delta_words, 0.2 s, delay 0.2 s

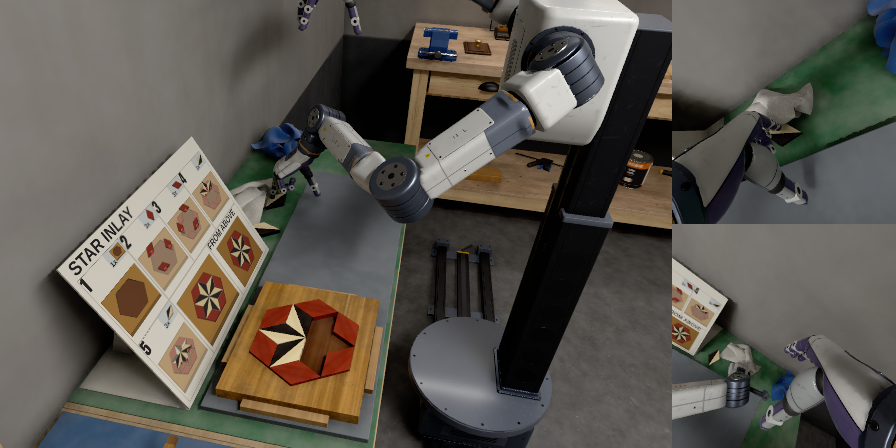R -2 268 1090, 0 100 0, -98 0 19, 96, tips 15 -12 123, 21 106 124, 4 106 125, -13 107 122, -28 104 102. L -81 681 1090, 14 99 -1, 99 -14 -5, 71, tips 15 12 123, 15 -105 124, 7 -44 74, -10 -41 66, -21 -39 59. Camera 711, 2 58 82, 100 -4 0

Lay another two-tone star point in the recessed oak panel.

R right 0 L left 34 down 4 away 3 tipaway 0 open 1t500500500i500500500m500500500r500500500l500500500
